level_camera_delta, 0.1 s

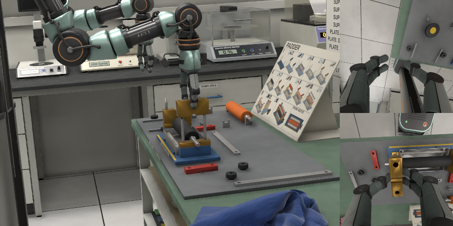R 42 331 1525, 0 100 3, -20 -3 98, 18, tips 0 -18 145, 12 17 146, -12 17 146. L -102 315 2098, 0 100 0, 35 0 -94, 34, tips 0 26 145, 12 -25 147, -12 -25 146. Base. Camera 1332, -1 23 97, 100 5 0

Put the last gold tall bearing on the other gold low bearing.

R499509500500500500485t500526486i500477490m500477490 L499500500t500500500i500500500m500500500 B500500500
